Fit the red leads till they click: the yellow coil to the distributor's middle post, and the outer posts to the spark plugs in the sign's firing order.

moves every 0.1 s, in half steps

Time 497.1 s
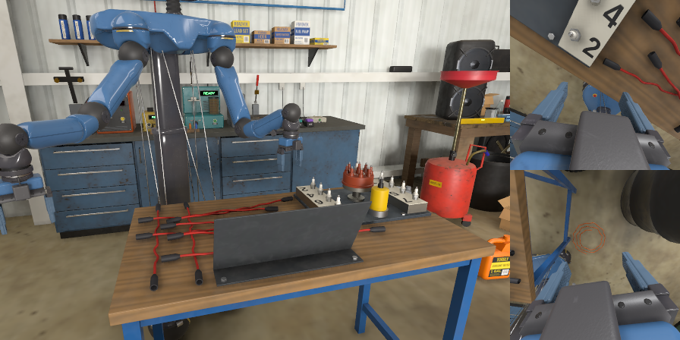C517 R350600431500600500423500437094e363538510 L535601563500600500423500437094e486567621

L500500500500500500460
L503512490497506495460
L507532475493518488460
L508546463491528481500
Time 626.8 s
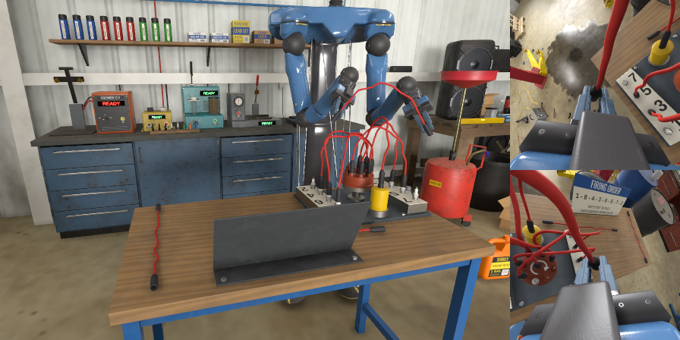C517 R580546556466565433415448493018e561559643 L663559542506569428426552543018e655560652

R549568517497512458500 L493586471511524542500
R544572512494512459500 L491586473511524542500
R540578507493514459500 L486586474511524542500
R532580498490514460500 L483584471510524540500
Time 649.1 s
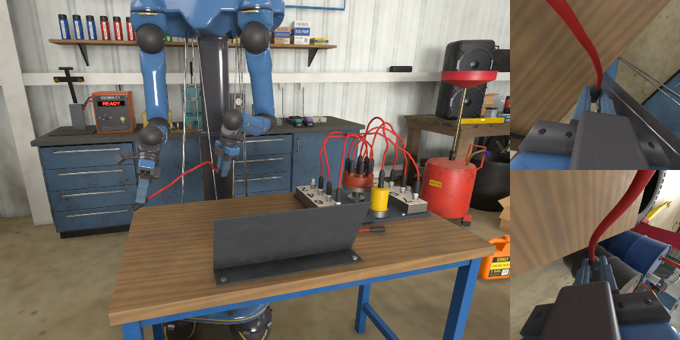C517 R408601472497580440531443424018e393561585 L466600542477597510430476568018e511557608

R458476534502540463500 L546476444473528501500
R458478534502538463500 L545476440473528499500
R460478535502538463500 L542476437472528497500
R461478535502538463500 L538478436474528497500
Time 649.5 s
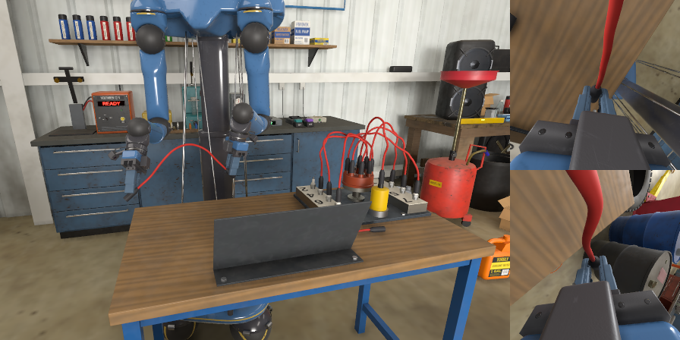C517 R398596480502581441490441420018e392562592 L476595529479598495447492584018e505558608

R463478531501538465500 L534482437476526498500
R466480526502532469500 L528486441478522498500
R473484522502526476500 L521490452484518498500
R485492510499514487500 L510494472490510497500
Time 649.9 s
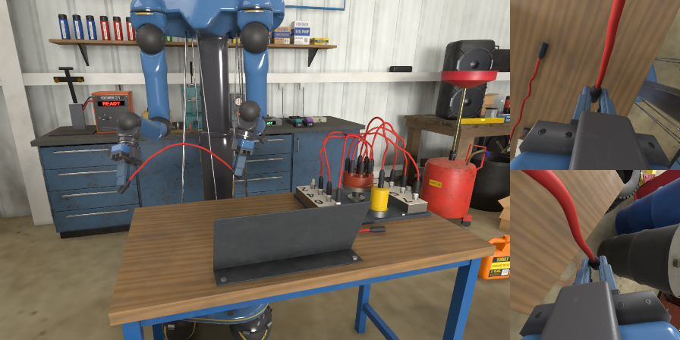C517 R392592485506580441461447424018e392562598 L482592517478597485460505592018e501559603

R495498503499504496500 L503498490
hold
hold
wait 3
L498500501
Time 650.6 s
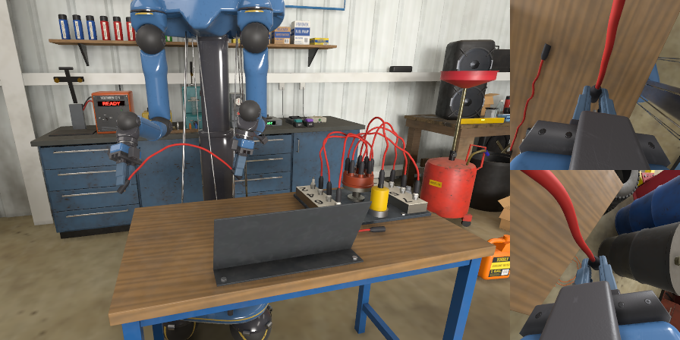C517 R392592485506580441460448425018e392561598 L482592517479596484461506592018e500559602

hold
hold
hold
B499501502
B496503509
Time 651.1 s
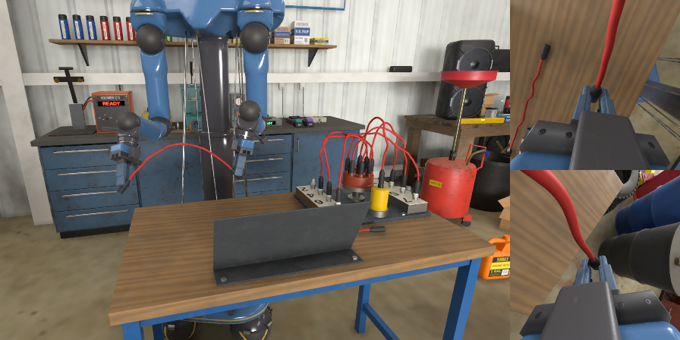C517 R392592485507580441460448425018e392561598 L482592517479597484460506591018e501559602

B492506520
B487509531
L505498503499500502500 B483513540
B479515549
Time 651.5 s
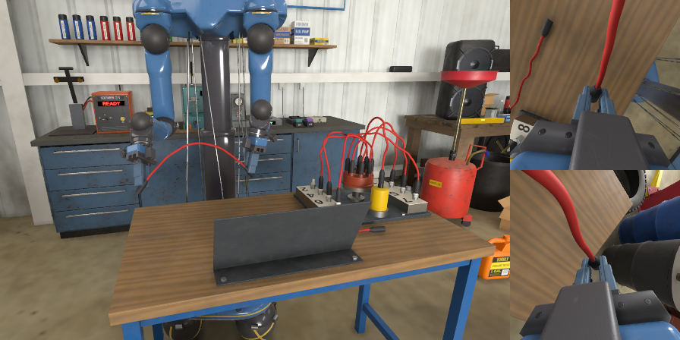C517 R410592486513580442468448421018e397561598 L496592527480596483451506587018e505559612

B476517557
B473519564
B471521569
B469522573
